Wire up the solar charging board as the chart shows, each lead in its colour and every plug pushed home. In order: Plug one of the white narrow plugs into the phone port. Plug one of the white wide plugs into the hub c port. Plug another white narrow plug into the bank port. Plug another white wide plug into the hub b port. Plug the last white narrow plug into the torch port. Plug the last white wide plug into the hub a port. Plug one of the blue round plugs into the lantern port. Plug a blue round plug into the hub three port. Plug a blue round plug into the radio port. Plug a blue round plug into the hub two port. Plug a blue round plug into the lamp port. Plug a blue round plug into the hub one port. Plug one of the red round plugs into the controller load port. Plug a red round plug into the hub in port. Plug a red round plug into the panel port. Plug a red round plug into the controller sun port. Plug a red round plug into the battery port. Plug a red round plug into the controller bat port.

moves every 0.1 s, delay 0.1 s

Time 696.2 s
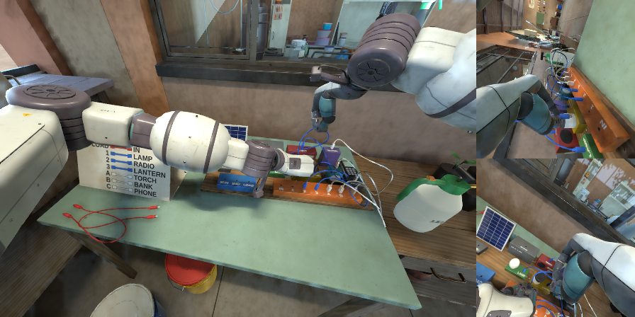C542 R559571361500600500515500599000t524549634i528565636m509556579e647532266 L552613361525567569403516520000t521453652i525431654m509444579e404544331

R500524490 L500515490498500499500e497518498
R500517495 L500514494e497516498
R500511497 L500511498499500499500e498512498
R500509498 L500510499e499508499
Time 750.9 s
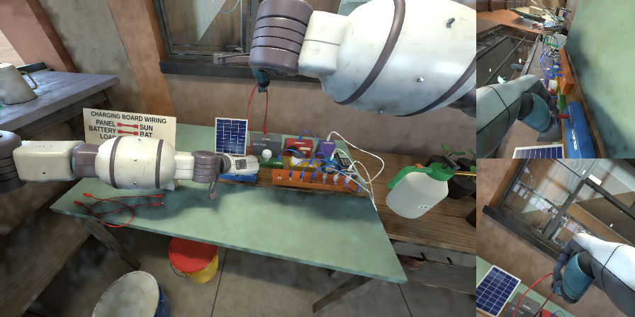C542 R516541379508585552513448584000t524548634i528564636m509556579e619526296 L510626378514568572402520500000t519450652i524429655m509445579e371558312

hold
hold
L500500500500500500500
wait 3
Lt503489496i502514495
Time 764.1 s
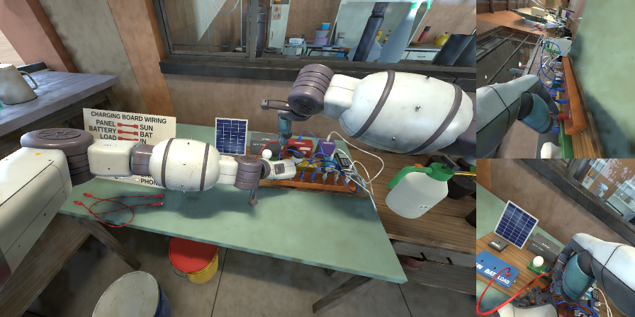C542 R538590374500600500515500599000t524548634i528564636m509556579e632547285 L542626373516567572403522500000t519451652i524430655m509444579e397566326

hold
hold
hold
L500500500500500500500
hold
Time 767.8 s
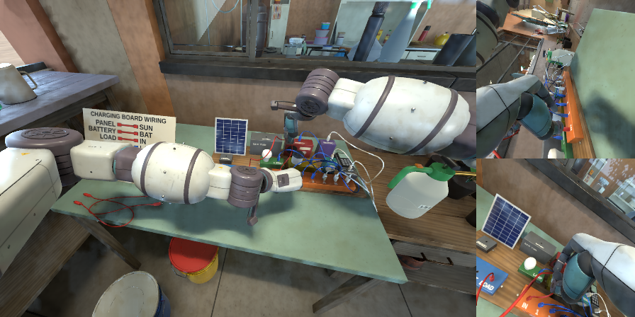C542 R546594382500600500515500599000t524548634i528564636m509556579e633549283 L538617352515568572402522500012t522465653i523419655m508446593e391564323

Rt498470510i495526508m500500508 L462482481500501501500
Rt498474507i495528507m500500508 L458481479500502502500
Rt500485503m500500506 L457480479500502503500
Rt500494501 L457477482500502503500e456473471
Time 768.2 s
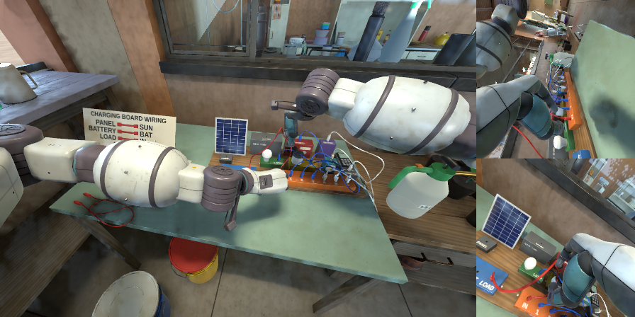C542 R546594382500600500515500599034t521520645i523594646m509554590e633549283 L521609344516567572402521502012t522465653i523419655m508446593e372555313

L458473487499502502500e459466469
L461467497499502502500
L465463506500502503500
L470461514500502503500
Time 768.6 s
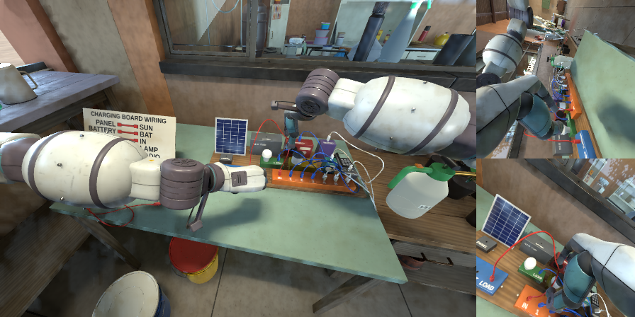C542 R546594382500600500515500599039t522517645i522599647m509554593e633549283 L506600340516568572402518504012t522465653i523419655m508446593e359545304

L473460519499502502500
L476461520499502502500
R500499500e500501500 L478464518e486467479
R500491500e501494500 L481469516500501502500
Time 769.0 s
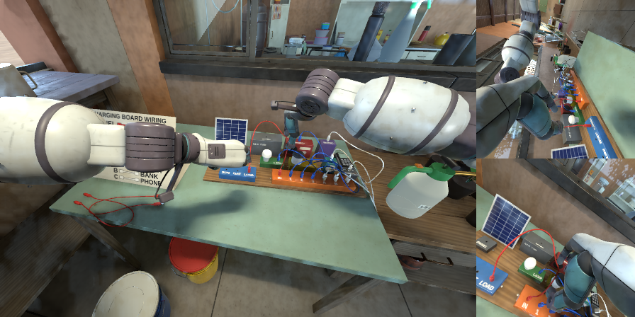C542 R546594382500600500515500599039t522517645i522599647m509554593e633549283 L495584346516568571401515508012t522465653i523419655m508446593e349531292

R500480500e500488501 L484473514500501502500
R500470500e499484502 L487478511
R499464500e498483503 L489482509500501501500
R500463500e498483503 L493490505
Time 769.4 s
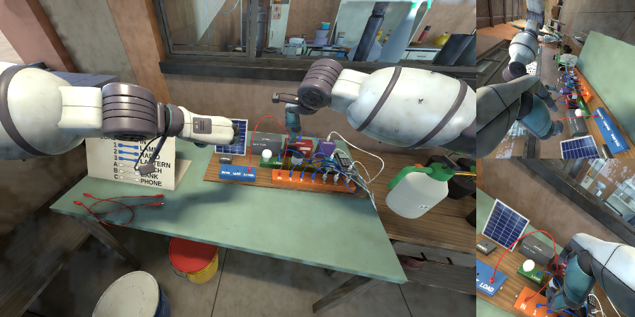C542 R546587382500600500515500599039t522517645i522599647m509554593e633545284 L488572352516568571401513509012t522465653i523419655m508446593e345522286

R500461501e496482504
R500462501e497482503
R500465500e498483502
R500471500e498487502
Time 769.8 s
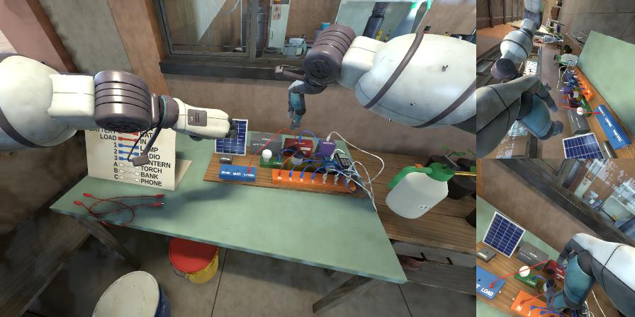C542 R546572382500600500515500599039t522517645i522599647m509554593e632538285 L486570353516568571401512510012t522465653i523419655m508446593e344520284

R500473501e496487503
R500478500e497489502
R500482500
R500491500
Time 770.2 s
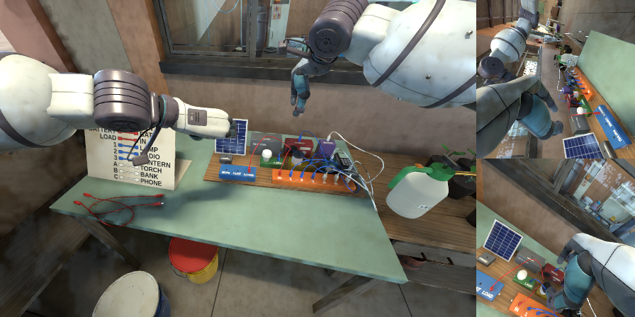C542 R546560382500600500515500599039t522517645i522599647m509554593e631532286 L486570353516568571401512510012t522465653i523419655m508446593e344520284

L500500501
hold
hold
B499500501
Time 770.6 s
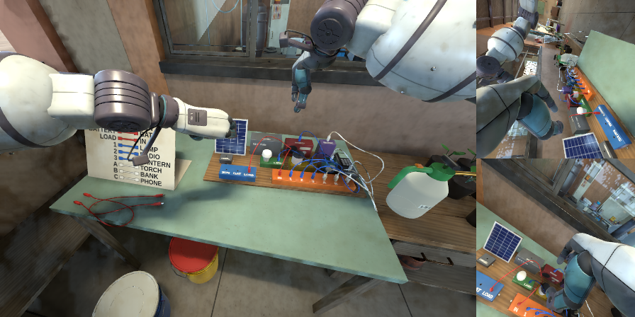C542 R546558382500600500515500599039t522517645i522599647m509554593e631531286 L486570353516568571401512510012t522465653i523419655m508446593e344520284

B492502509
B479505524
B464509542
B451511557
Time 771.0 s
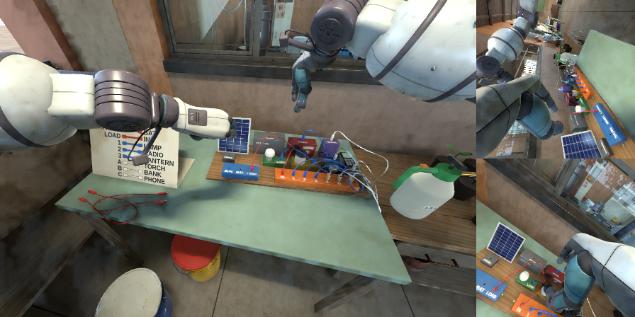C542 R545559382499600499515501599039t522517645i522599647m509554593e627531284 L486570353515569571401512510012t522465653i523419655m508446593e340519278

B442512566
B438512569
B441512567
B448511560
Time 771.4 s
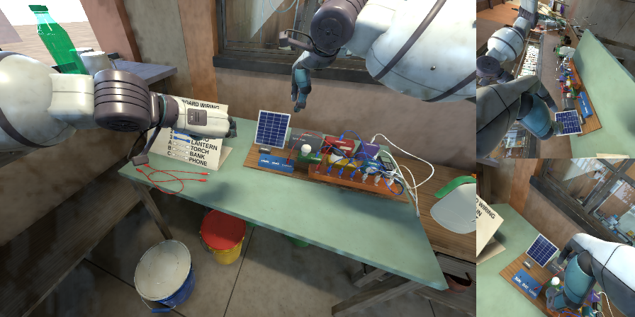C542 R546558382500600500515500599039t522517645i522599647m509554593e632531286 L486570354516568571401513510012t522465653i523419655m508446593e345520284

B459509548
B473506532
B488503514
hold
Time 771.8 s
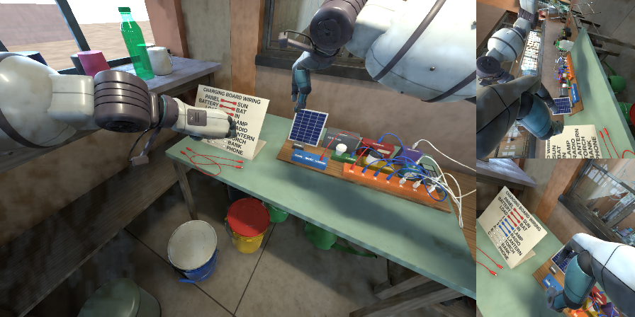C542 R546557382501600500515499599039t522517645i522599647m509554593e632532287 L486569354516568572401513510012t522465653i523419655m508446593e345520285

hold
hold
hold
hold
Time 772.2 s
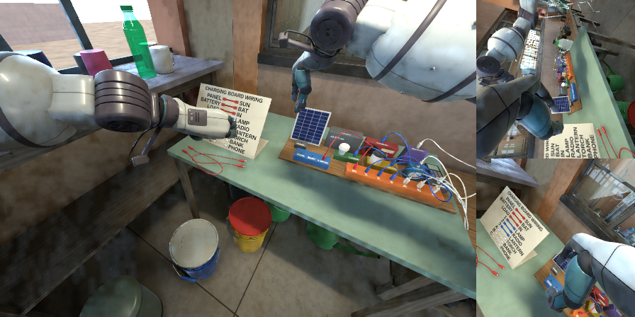C542 R546559382500600500515500599039t522517645i522599647m509554593e630531285 L486570353516569571401512510012t522465653i523419655m508446593e344520283

hold
hold
hold
hold
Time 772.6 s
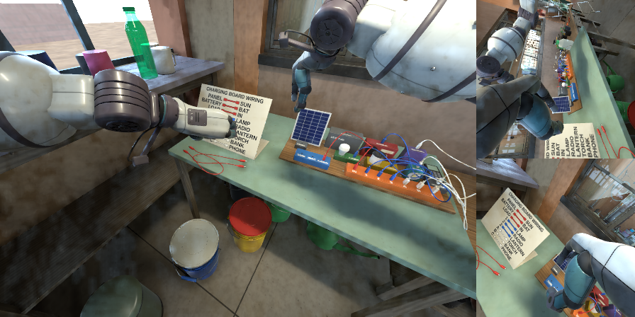C542 R546558382500600500515500599039t522517645i522599647m509554593e631531286 L486570354516568571401512510012t522465653i523419655m508446593e344520284

hold
R489508502500498500500t501504493i501497494 L487499504500497500500
R478518505500496500500t502507488i502494489 L474500510500493500500
R466529509500494500500t502510489i502492489 L462500516500489500500
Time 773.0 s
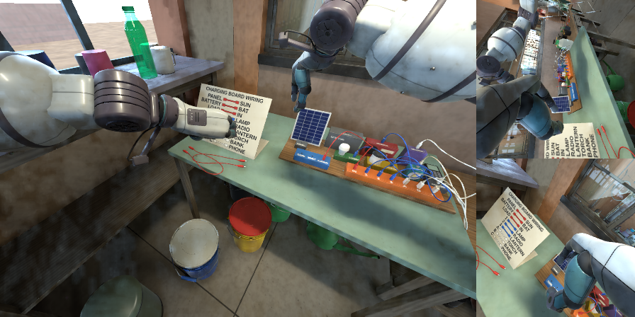C542 R543560383500600500513500599035t522519642i523596643m509554593e628533288 L483569355514568572401512507011t522465653i523419655m508446593e342521281

R461532511500493500500t502510494i502491494e480513518 L455501519500488500500
R458535511500493500500t501510498i502490498e476514520 L452500521500487500500
R458535510500493500500i501489500e476515519 L450500521500486500500
R457536510501492500500i500495500e474517519 L450499521500485500500
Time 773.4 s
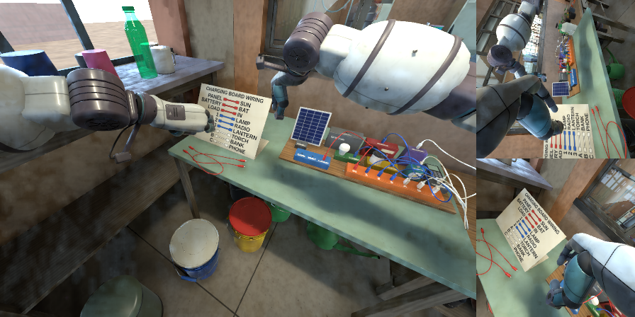C542 R530571386500600499505501600020t524530633i525586635m509554593e622537294 L467570361503569573401512493011t522465653i523419655m508446593e337525273

R458537510501492500500t500500501i500496500e474518518 L450500521500485500500
R457536511501492500500t500499500e473519517 L450500521500486500500
R457537511500493501500t500501500e471520517 L450501521500486500500
R456536511500493501500t500504499e471519515 L453499521500486501500
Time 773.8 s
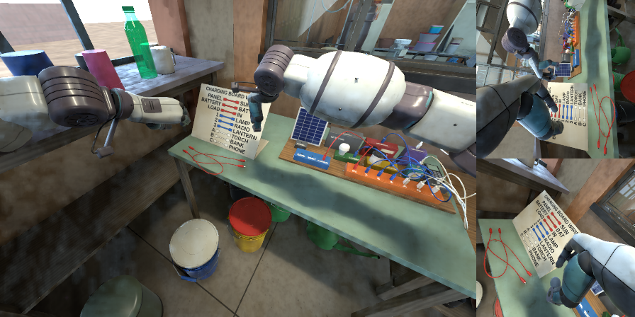C542 R512586391501600500494500600013t524533634i526580635m509554593e611544302 L446570370489569572405513473011t522465653i523419655m508446593e331530263

R457537511501492500500t500501500i500498500m500500499e469519515 L457500519500487501500
R457536511501492500500i500500501m499500500e467519514 L463499516500489501500
R458537511501492500500t500499500i500499500e466520513 L467500514500490500500
R457536511501492501500t500502500i500501500m500500501e465519512 L473499512501492500500
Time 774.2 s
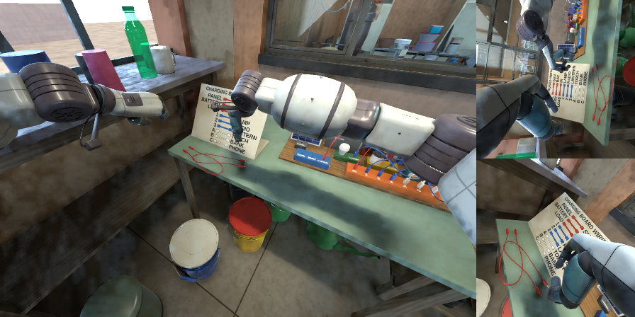C542 R495601396501600499483501599011t524535633i526578635m509554592e598552309 L427570378476569568411512457011t522465653i523419655m508446593e329532258

R458537511501492501500e466519510 L478500510501494501500
R459537510501493501500 L488500505
R461534510501493500500 L496500502500498500500
R465533509501495500500 L500500500
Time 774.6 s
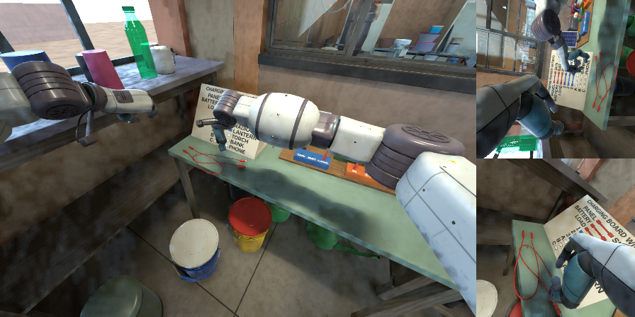C542 R475618401500600499472501596009t524537633i526579635m509554593e579562314 L418570382470569566415512449011t522465653i523419655m508446593e329533256

R470530508501497501500 L500500500500500500500
R475527506e475512503
R481522505
R489513504501500500500
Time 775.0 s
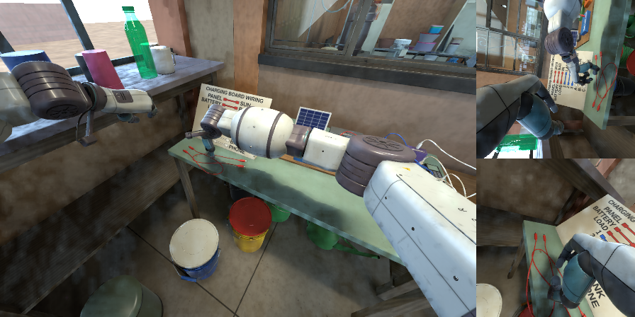C542 R465628404500600499468501595009t524537633i526579635m509554593e570566315 L418570382470569566415512449011t522465653i523419655m508446593e328533256

hold
hold
hold
hold
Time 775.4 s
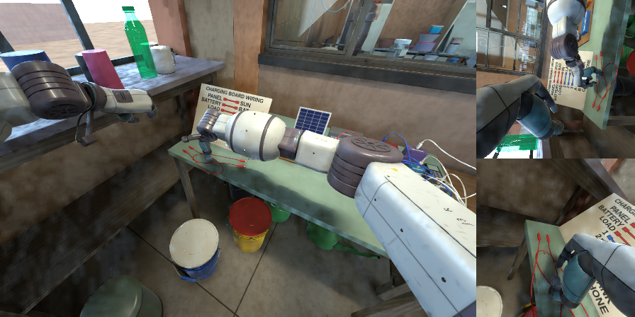C542 R462632405500600500468500595009t524537633i526579635m509554593e567567316 L418569382470569566415512449011t522465653i523419655m508446593e328533256

hold
R500506500
R500513500501500500500
R500519500501500501500
